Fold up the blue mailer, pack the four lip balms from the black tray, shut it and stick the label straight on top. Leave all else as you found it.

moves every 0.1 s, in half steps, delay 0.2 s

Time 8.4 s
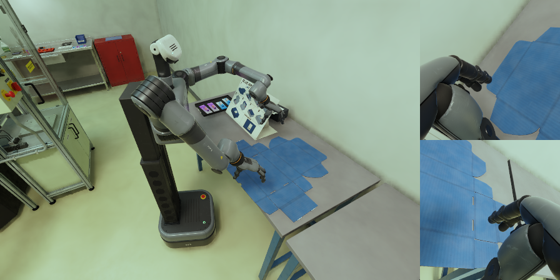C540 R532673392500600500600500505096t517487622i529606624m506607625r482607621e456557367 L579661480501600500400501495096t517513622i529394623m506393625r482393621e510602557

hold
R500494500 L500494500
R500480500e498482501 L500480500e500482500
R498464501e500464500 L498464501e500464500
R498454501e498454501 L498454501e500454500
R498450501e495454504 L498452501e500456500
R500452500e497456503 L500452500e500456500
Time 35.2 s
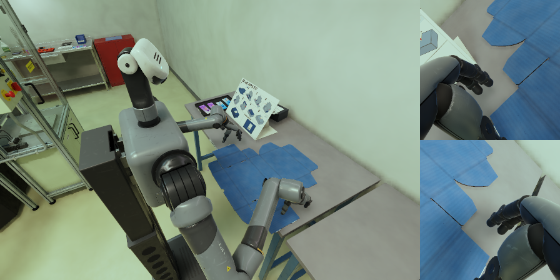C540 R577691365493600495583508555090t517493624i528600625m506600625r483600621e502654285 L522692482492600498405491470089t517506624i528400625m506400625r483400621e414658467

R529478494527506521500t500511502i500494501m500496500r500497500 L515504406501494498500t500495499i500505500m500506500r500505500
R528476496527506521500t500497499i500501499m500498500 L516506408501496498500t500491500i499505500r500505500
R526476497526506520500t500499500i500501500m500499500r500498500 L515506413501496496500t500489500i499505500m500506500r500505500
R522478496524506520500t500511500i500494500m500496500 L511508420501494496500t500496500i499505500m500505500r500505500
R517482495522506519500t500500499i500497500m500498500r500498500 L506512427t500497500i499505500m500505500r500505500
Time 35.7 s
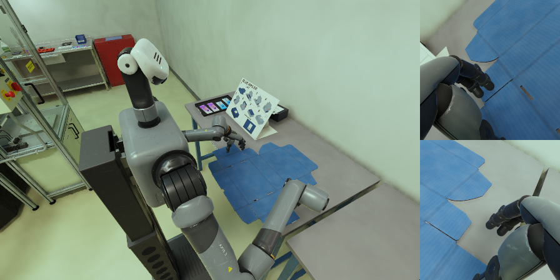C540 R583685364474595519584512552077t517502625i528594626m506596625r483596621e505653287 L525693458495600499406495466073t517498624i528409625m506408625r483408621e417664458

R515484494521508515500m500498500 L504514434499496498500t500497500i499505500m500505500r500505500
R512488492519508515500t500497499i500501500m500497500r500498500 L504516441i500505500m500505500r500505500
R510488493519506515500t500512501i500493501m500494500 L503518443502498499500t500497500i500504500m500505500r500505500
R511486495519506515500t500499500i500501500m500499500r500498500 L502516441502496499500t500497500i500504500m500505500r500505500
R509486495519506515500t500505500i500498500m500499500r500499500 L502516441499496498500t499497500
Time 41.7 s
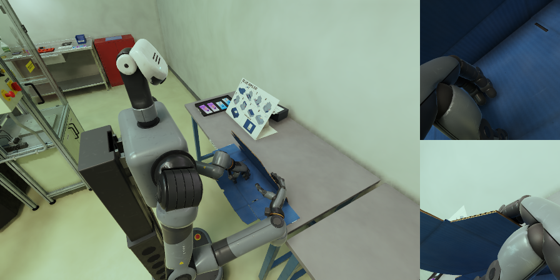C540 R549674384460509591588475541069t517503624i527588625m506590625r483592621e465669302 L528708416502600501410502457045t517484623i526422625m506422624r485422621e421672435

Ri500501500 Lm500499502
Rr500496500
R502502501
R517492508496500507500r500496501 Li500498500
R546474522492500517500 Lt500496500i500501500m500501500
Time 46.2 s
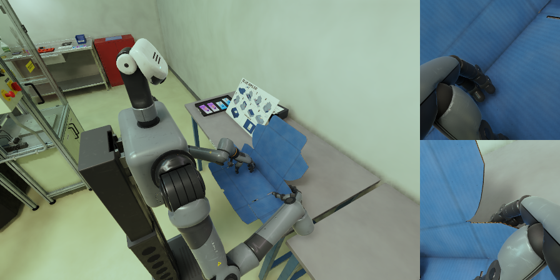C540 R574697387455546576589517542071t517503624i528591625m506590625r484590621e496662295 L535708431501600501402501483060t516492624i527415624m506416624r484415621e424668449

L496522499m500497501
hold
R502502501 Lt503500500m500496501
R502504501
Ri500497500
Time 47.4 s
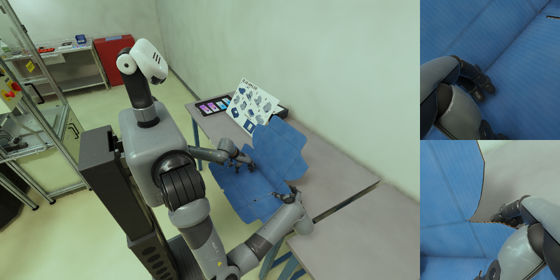C540 R574698387455548576589517542070t517503624i527590624m506590625r484590621e496662294 L535708431501600501401501483060t517492624i527415624m506416625r484415621e424668449

R448496492485506483500 Lm500494501
R452488514476502490500 Lt503499500
R464484527470496496500
R478484531468494497500
R488484530468490497500
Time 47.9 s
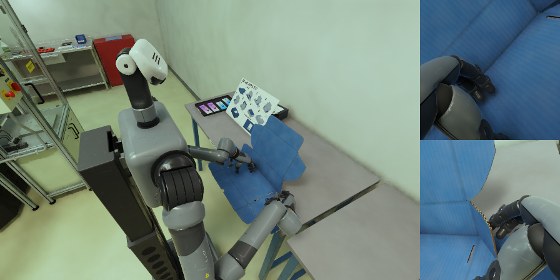C540 R563697380465566566592511538070t517503624i528590625m506590625r484590621e485660285 L535708431501600500401501483060t517491624i527415624m506415624r484415621e424668449

R493486533468488499500 L496522499t503500500
R497488534470486498500
R500490537470484496500i500499499
R503494539470484496500 Lm500495502
R505496540470486496500
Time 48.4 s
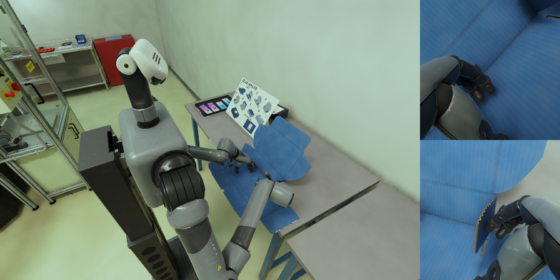C540 R559693388463584540589520541069t517503624i527589625m506590625r484590621e496660290 L535708431501600500401501483060t517491623i527415624m506415624r484415621e424668449

R507502546469488494500i500501500 Lt503501501
R510512557471496487500i500502500
R511524559476500480500
R508536550482498474500i500502500
R504534534489496476500i500502500
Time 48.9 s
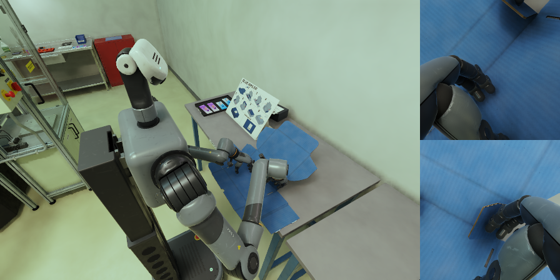C540 R560694399466593510586527543069t517503624i527588625m506590625r484590621e512659304 L535708431501600501401501483060t517491624i527415624m506415625r484415621e424668449

R501518516496498487500i500502500
R503498497501500502500 Lm500494502
R504476478505502519500 Lt503502500
R509462460511498526500i500502500 Lm500494501
R517462443514490521500
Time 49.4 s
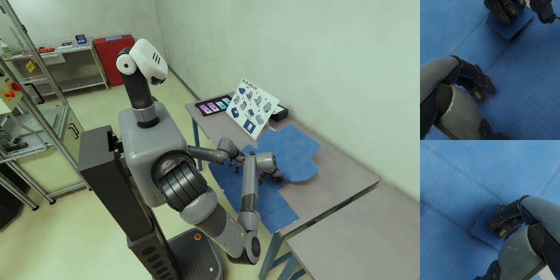C540 R561699405479598501589518542070t517503624i527590625m506590625r484590621e514659311 L535708431501600500401501483059t517491624i527415624m506415625r484415621e424668449

R521462442513480511500t500498500i500503500m500502500r500502500
R521458457508474498500i500501500
R519456472504470491500t500497500i500502500m500503500r500503499 Lt504502500
R519458478502470487500i500501500
R518458476502470487500t500497500i500502500m500503500r500503500
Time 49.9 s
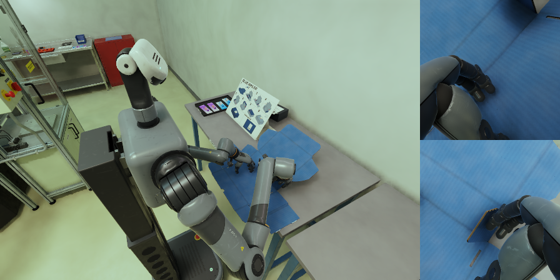C540 R564688392467594507580524555073t517502624i528592625m506591625r483592622e515655299 L535708431501600501401501483060t517491624i527415624m506415625r484415621e424668449

R518460474501470489500
R515468481502476491500 Lt503502500m500493501
R510484491501488496500i500501500
hold
hold
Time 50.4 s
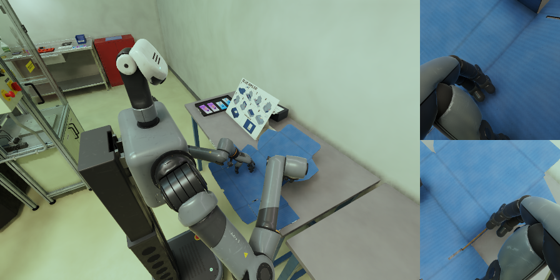C540 R568676386478597501564514576079t516499624i528594625m506595625r483595621e518649292 L535708431501600501401501483060t517491623i527415624m506415624r484415621e424668449

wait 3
R504502501
hold
R504502501
Lt502502501
hold
Rt500498500i500502500m500503500r500502500 L496518499i500501501m500494502
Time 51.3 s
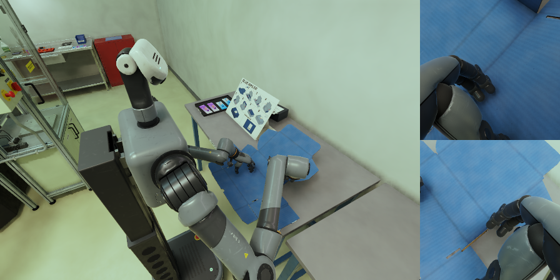C540 R569676385478598501563514576080t516498624i528595625m506595625r483595621e518648292 L535708431501600500402501483060t517491623i527415624m506415624r484415621e424668449

R499504502501488496500 L482494495499498498500
R491504505504474491500i500502500 L466466489500500492500t501500500i500502500m500499501r500502500
R485502504503468489500t500497500i500503500m500503500r500503500 L450454485503502480500t499491500i500505500m500505499
R482500503503468489500m500502500 L437466485504502472500t499478497i499511499m500510498r500503500e403480494
R482502503503468489500t501495500i500504500m500504500r500505500 L431476484505502467500t498500499i500501500m500502499e388472488
R484504502505468488500t501498500i500502500m500502500r500502500 L434480486505504465500t499503500i500499500m500504500r500503500
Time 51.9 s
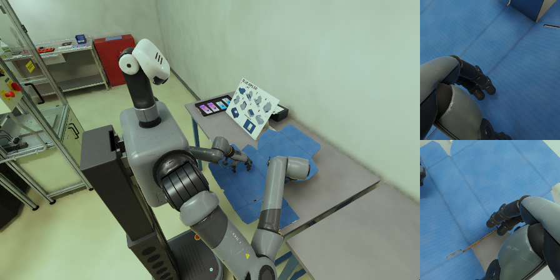C540 R568677386484599499551509586085t516496624i528598625m506598625r483598621e518647290 L529702429508600501402508483059t518490624i527417625m506413625r484416621e415668449

R486504502506468490500t501496499i500504500m500505500r500505500 L435482485505504465500
R486504502504468491500 L438482486505504467500
R492502500502480493500 L459488489504502478500e427470417
Le467492399
Le491502401
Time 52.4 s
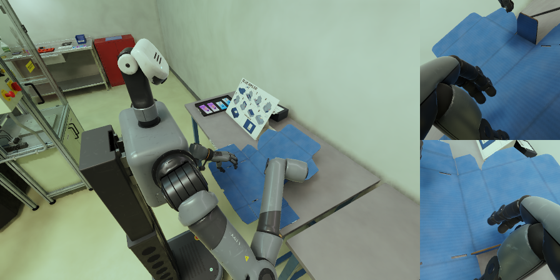C540 R563677387495600499523502597096t517490623i529604624m506604625r482604621e517645287 L512696426539592505409539488051t517486624i527420625m506419625r484419621e384657441

L502502499e499500407
L500500500500500500500e504496412
Le508492417
Le512490420
Le517488422
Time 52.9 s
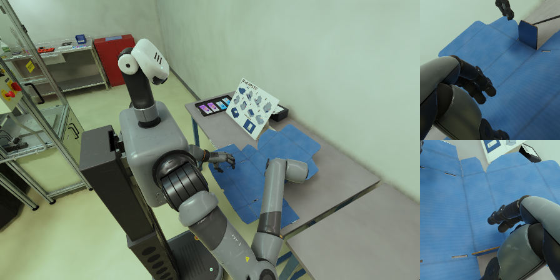C540 R563677387496600499520502598096t517489623i529604624m506604625r482605621e517645287 L510695425542591505410542488050t517487624i527420625m506420625r484420621e380656415

Le520484426
R500502500500498500500t500498500i500502500m500502500r500502500 Le522482431
R494502502501488496500m500503500 L484502494503500489500
R489504505502476491500m500502500 L463506486505500474500
R483508515502468493500 L453510480505500465500
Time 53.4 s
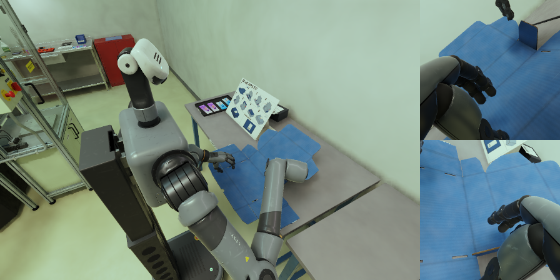C540 R563677387496600499520502598096t517489622i529605624m506605625r482605621e517645287 L510695425542591505410542488050t517487624i527420625m506420625r484420621e384652394

R484514525501466498500 L453512480505500465500
R488520530500466500500 L455514480505502465500
R492522531501466502500 L456516477503502466500
R492522531501466502500 L457518479503500466500
R488522530500466500500 L459520479505500465500
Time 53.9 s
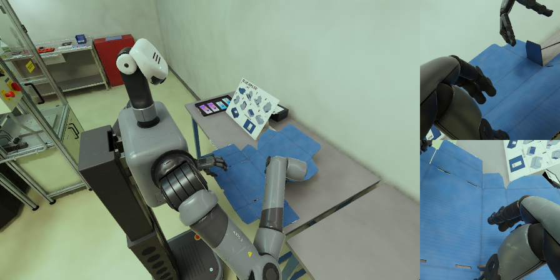C540 R560681391500600500491500600096t517487622i529604624m506607625r482607621e521644291 L499697420566574509426567491050t517486624i527420625m506420625r484420621e371642397

R488540522500474500500 L470530482505500465500
R492564515500486500500 L484542486505502465500
R496584509 L496546493505502465500
R498592507 L506544498505500467500
R497574503 L535530513504500470500e558562544
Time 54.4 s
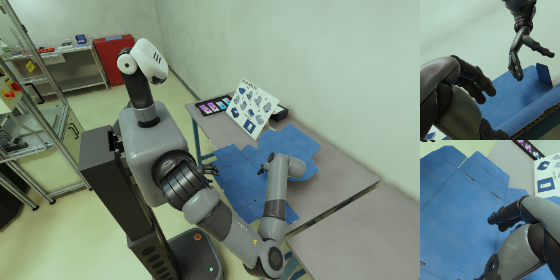C540 R557691398500600500466500594096t517487622i529604624m506607625r482607621e525646300 L491703415587548512452588494050t517486624i527420625m506420625r484420621e371645404

R498544501 L566510529503502474500e564562557
R500528500 L555500526502502485500e546540539
R500524500 L522500510e516512514
R499520496 L502500499
hold
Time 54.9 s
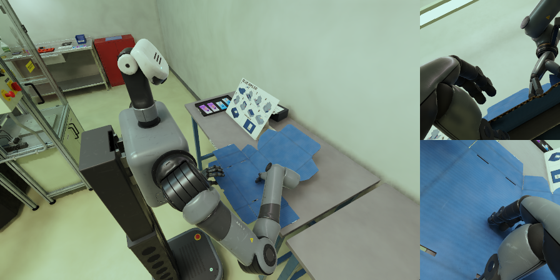C540 R557708400500600500466500594096t517487622i529604624m506606624r482607621e522651302 L501708419596524512476597497050t517486624i527420625m506420625r484420621e386661415

R500518500494498502500m500500501
hold
R498516499494500500500
Rt499500500m500501502
hold
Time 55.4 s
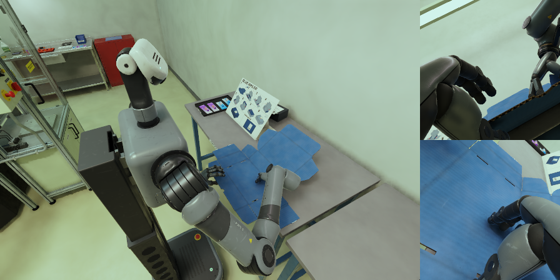C540 R557708399500600503465497594096t518487621i529604624m506607624r482607621e521651302 L501708419596524512476597497050t517486624i527420625m506420625r484420621e386661415

hold
Rt499501500
L503502503
L506502507
Rt499500499
Rt499498498
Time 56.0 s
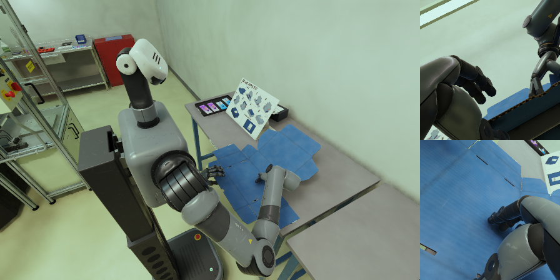C540 R557708399500600504465497594096t517487621i529604624m506607624r482607621e521651302 L501708419596524512476597497050t517486624i527420625m506420625r484420621e386661415

Rt499496498 L502502501
Rt500498500
Rt501501502m500502501 L502498501499500502500t500503500i500498500m500498500r500498500
L509476504498500513500
Rt501502501 L516456506496500524500i500498500m500497500r500497500
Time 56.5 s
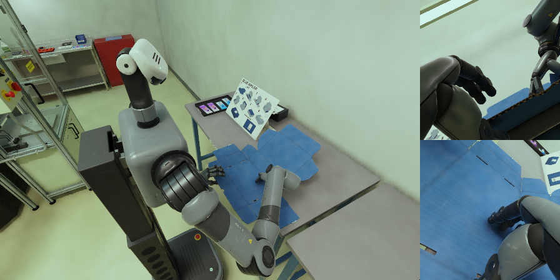C540 R557708399500600504465497594096t516485620i529604624m506607624r482607621e521651302 L502708419596524512476597497050t517487624i527420625m506420625r484420621e387661415

L520454505496500530500t500504500i500496500m500496500r500496500
Rt500503501 L523460506495500535500i500497500m500497500
L527464507495500535500t500505500i501494500m500494500r499494500
L529468508495500535500t501501500i500497500m500496500r500496500
R498522499t501504501i500502499 L534476509496500537500t501503500i501494500m500494500r499494500
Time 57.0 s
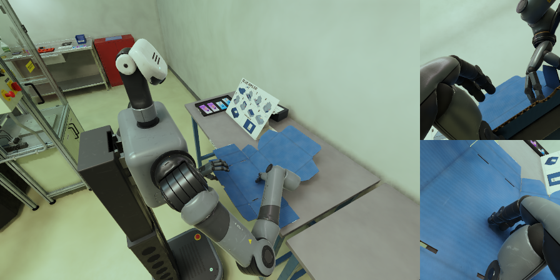C540 R557707399501600504465497594096t517485621i529604624m506608625r482607621e521651302 L506699420587549511452587494064t516496623i527415625m506415625r484415621e378653409

Ri500503499 L536482509496500537500
L538484508493498535500t502503501i501494500m500494500r499494500
Rt501504502m500500501 L536486509495498533500
R498520499i500501500 L524492506498500521500e526510480
Lt502495501i500499500e506508507
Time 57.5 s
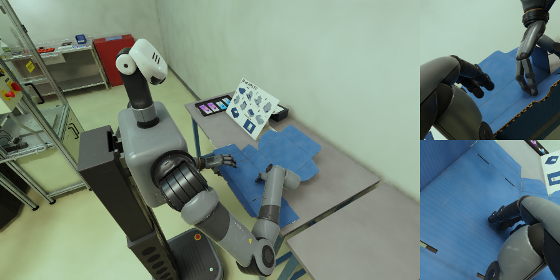C540 R557708399500600503466497594096t517486621i529606623m506608624r482607621e521651302 L512695422565575509425566490083t516506623i528407625m506407625r483406621e380651397

L504500501498500501500t502494501e498506515
Rm500499501 Lt502493501e498506515
Lt501493501e498506515
Le498506515
Rm500498502 Lt500494501
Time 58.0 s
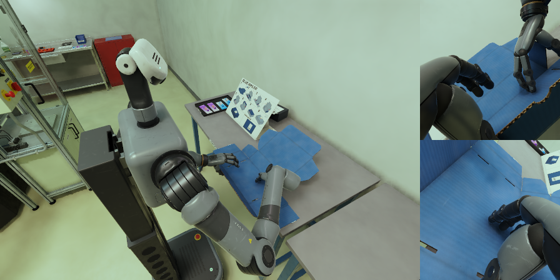C540 R557708399500600503465497594096t517487622i529606623m506608624r482607621e521651302 L514694423561579508422561490083t518504623i528405625m506405625r483405621e382653397

L510500499499500504500t500497501i500497500m500497500r500497500e500512529
L521498502497500518500t499498501e506532579
L531500506494500531500t500499501i500497500m500496500r500497500e522546614
Rt500503500m500497501 L536502509493502535500t500500501i500497500m500496500r500497500e543548617
L536504509494502537500t501500501i500497500r500497500e562542595
